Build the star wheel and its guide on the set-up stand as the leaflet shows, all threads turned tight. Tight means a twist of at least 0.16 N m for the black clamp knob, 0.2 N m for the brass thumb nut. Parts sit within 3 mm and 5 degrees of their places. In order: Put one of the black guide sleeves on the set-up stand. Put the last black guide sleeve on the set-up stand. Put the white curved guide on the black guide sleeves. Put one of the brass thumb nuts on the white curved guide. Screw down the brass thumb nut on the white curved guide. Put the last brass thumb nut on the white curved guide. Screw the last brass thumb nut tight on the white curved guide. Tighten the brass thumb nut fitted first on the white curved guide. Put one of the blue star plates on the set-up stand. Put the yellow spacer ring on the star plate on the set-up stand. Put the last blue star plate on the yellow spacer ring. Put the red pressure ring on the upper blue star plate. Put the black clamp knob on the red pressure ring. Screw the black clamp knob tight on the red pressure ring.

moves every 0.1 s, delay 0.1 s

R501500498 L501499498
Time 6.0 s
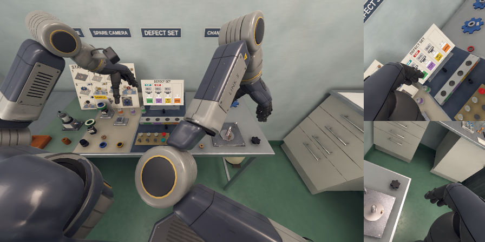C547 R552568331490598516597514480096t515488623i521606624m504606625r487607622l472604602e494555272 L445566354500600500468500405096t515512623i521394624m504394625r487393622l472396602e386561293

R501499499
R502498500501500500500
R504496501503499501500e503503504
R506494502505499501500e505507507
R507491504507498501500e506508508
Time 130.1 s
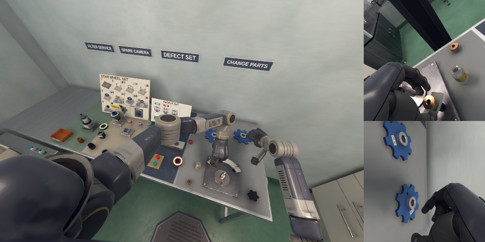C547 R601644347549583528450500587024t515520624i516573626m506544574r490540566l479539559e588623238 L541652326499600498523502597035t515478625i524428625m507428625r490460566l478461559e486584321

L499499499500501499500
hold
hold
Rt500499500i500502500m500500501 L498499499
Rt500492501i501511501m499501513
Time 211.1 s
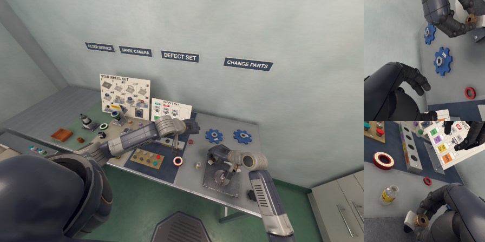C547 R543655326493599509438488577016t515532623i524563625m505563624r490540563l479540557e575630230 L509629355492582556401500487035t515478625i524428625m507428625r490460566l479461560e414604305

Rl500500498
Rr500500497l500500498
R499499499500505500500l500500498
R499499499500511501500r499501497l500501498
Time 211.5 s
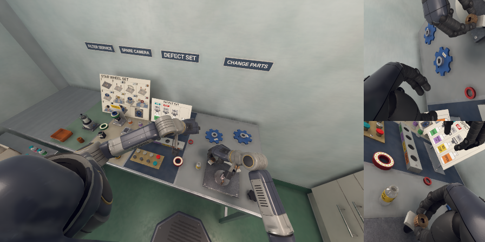C547 R543655326493599509438488578016t515532624i525563625m506563625r491540559l479540554e575630230 L509629355492582556401500487035t515478625i524428625m507428625r490460566l479461560e414604305

R499499499500514501500t504524491m499489495l500501498
R499499499500515500500t505528489i497486495m499487494l500501498
R499499499500515500500t507531486i496484494m499485493r500501499
R500499499501515500500t508532486i496483494l500501499
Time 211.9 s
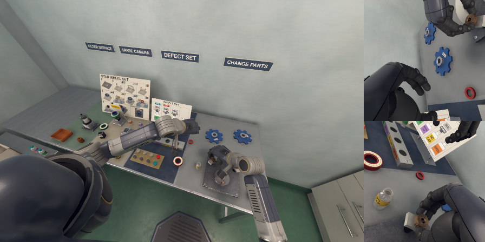C547 R542655326494599510456488589016t512532623i525563625m506562624r490541557l478541552e567632227 L509629355492582556401500487035t515478625i524428625m507428625r490460566l479461560e414604305

R500499499501515500500t510532486r500501499
R500499500500515500500r500501499
R500499500500515500500
R501499500500515500500t513531487i498486495m500486494
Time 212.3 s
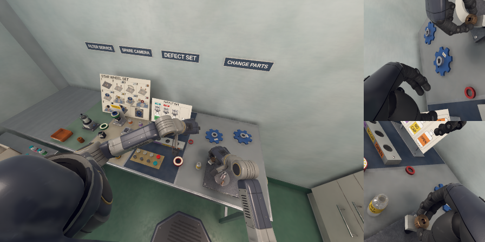C547 R542655326497599511476488596015t510532623i523561625m506563624r490542556l478542551e558634223 L509629355493582556401500487035t515478625i524428625m507428625r490460566l479461560e415604305

R502499500500515500500t513530487i498487495m500487494r500501500
R502499499501516499500t514528488i498488495
R501499499501516499500t514527489i497489496m499487494
R501499500500515500500t515526490m499488495
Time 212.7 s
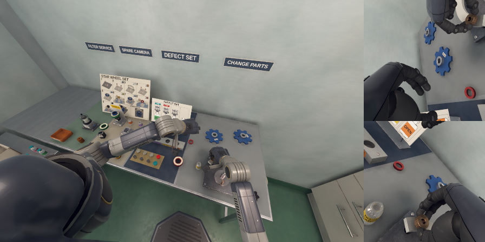C547 R542655326500599512498488599015t510532623i524561624m507563625r490543556l478542551e553634221 L509629355493583556401500487035t515478625i524428625m507428625r490460566l479461560e415604305

R502499500500510500500t515525490
Ri497490496
R502499499501502500500t516525490
hold
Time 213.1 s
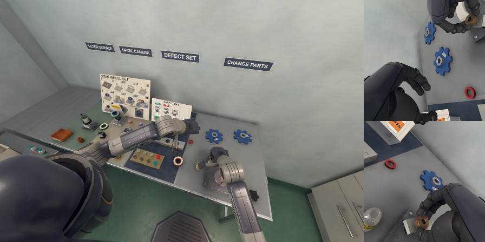C547 R542655326501599512508488599016t511532623i524561625m506563625r490543556l478542551e555634222 L509629355493582556401500487035t515478625i524428625m507428625r490460566l479461560e415604305

hold
R500500499500500500500t513527489i498488496m499487494
hold
hold
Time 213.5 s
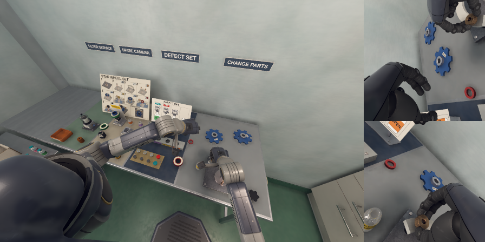C547 R542655326501599512508488599016t513531624i524562625m506563625r490543556l478542551e554634222 L509629355493582556401500487035t515478625i524428625m507428625r490460566l479461560e415604305

hold
R500500499500500500500
hold
Rt514527489
hold
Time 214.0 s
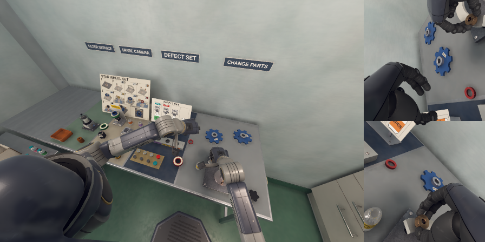C547 R542655326501599512508488599016t513531624i524562625m506564625r490543556l478542551e554634222 L509629355493582556401500487035t515478625i524428625m507428625r490460566l479461560e415604305

hold
Rt508516495i498493498m500492497
R502500499500501500500t501501500i500499500m500499500
R502499500500502500500t500499500i500501500m500501500
Rt500498500i500503500m500502500
Rt501497500i500504500m500504500
R501500498t501493500i500507500m500507500r500499502l500499501
Rt502492500i500506500r500497503l501498503
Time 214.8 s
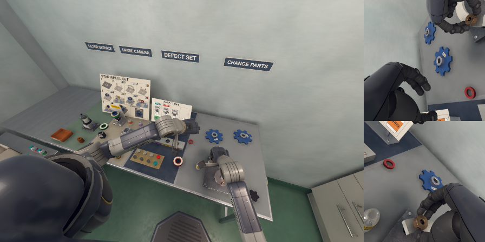C547 R543655326501599512509488599023t513527624i524565625m506566625r490543556l478542551e555634222 L509629355493583556401500487035t515478625i524428625m507428625r490460566l479461560e415604305

Rt502495500i500505500r500499503l501498506
Rt501499500r500499506l500500504
Rt501501500m500501500l500499503
R500499499r500499504l500500502
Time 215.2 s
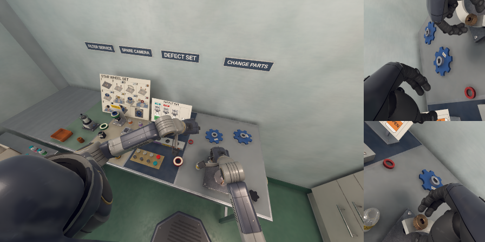C547 R543655326501599512509488599036t515521624i524571625m506571625r490541560l478540556e554634222 L509629355493583556401500487035t515478625i524428625m507428625r490460566l479461560e415604305

R500497499
R500496499500496500500r500500502l500500502
R500497498500489500500
R501499498500479500500
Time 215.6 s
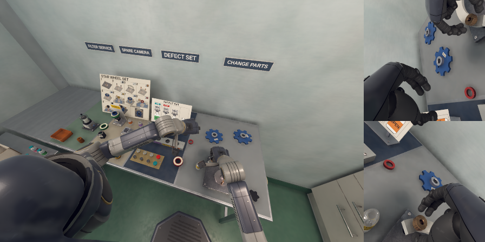C547 R542654326501599512507488599035t515522624i524572625m506572625r490540565l478540558e556634222 L509629355493583556401500487035t515478625i524428625m507428625r490460566l479461560e415604305

R501499499500467500500
R502500499500461500500
R502502499501463500500
R501503499501471501500e540492516
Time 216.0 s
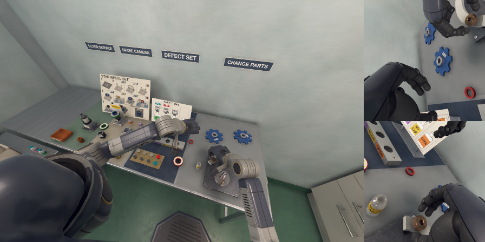C547 R543654326496599511464489593035t515522624i524572625m506572625r490540566l478540559e563633225 L509629355493582556401500487035t515478625i524428625m507428625r490460566l479461560e415604305

R501502499500482501500
R500501498500491500500
hold
hold
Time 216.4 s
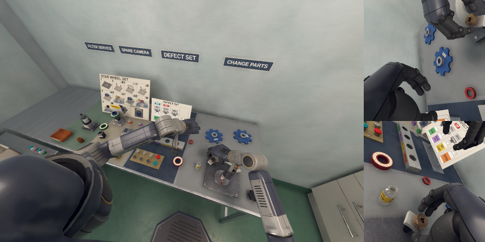C547 R542655326493599510438488578035t515522624i524572625m506572625r490540566l478540559e574631230 L509629354492583556401500487035t515478625i524428625m507428625r490460566l479461560e414604305

R500500499
hold
Rt500507500i500493500m500493500
R500499500499500500500t500511500i500489500m500488500
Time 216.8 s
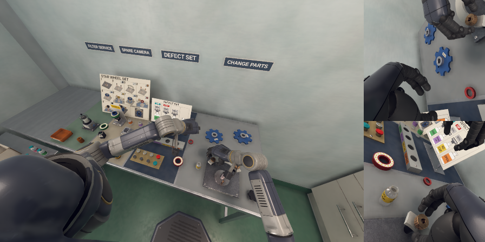C547 R543655326493599510438488577035t515522624i524572625m506572625r490540566l478540559e574631230 L509629355492583556401500487035t515478625i524428625m507428625r490460566l479461560e414604305

Rt500503500i499499500m500499500
Rt501513497i499494499m500494498r500500499l501500499
Rt503525491i498489496m499490495r500500497l501500498
Rt504534485i498483494m499483493l501500497
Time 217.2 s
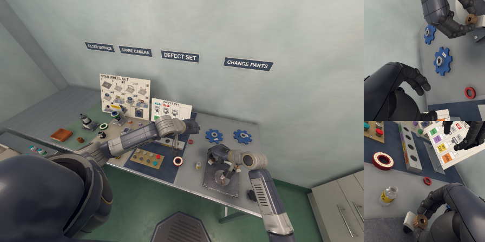C547 R543655326493599509438489578019t515530624i523564625m506564624r490540565l479540559e575630231 L509629355492582556401500487035t515478625i524428625m507428625r490460566l479461560e414604305

Rm499487494r500500497
Rt504533485i497483494m500486494r500500497l500500498
Rl500500498
Rr500500497l500501498
R499499500500503501500i498483494l501501498
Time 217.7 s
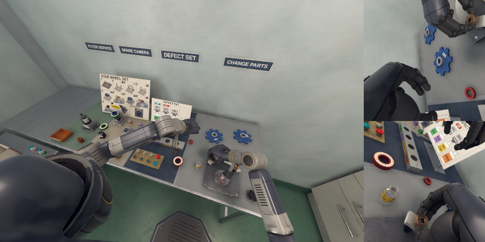C547 R543655326493599509438489578016t515532623i523563625m506562624r490540561l479540555e575630231 L509629355492582556401500487035t515478625i524428625m507428625r490460566l479461560e414604305

R499499499500508501500r500501497l500501498
R499499499501513500500
R499499499501515500500t504531486i497484494l500501498
R499499500500515500500i497485495m499486494r499501498
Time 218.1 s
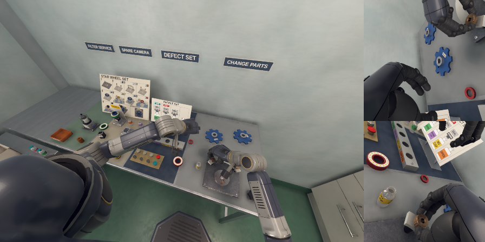C547 R542655326493599509447488584015t514532623i524563625m506562624r491541558l479541553e570632228 L509629355492582556401500487035t515478625i524428625m507428625r490460566l479461560e414604305

R500499500500515500500t507529487i497486495
R500499500501515500500t509529488i498487495m499487494r499501499l500500499
R501499500501515500500t510528489i498488496m500487494r500502499
R500499500500515499500t511527489
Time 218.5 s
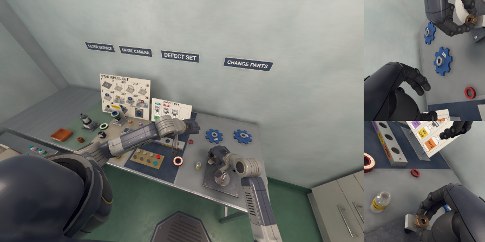C547 R542655326495599511466488593015t510532623i524562625m505563625r490542556l478542551e561633225 L509629355492582556401500487035t515478625i524428625m507428625r490460566l479461560e415604305

R500499500500516499500t511526490m500488495r500501500
R500499500500515500500t512525490m500489495
R499499500500515500500t512525491i497488496m500491496
R499499499501515500500t513524491i497489496
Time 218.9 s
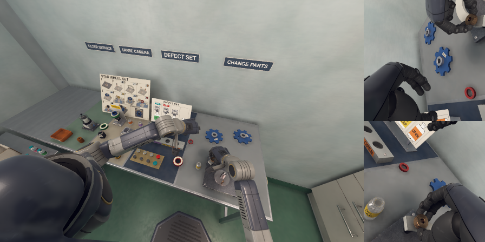C547 R543655326498599511487489599014t509532623i524562625m506561624r490543556l478542551e556634223 L509629355492583556401500487035t515478625i524428625m507428625r490460566l479461560e414604305

R499499499501515500500t514524491
R499499500500513500500t515523491
Rt516523492
R497498499m500495498
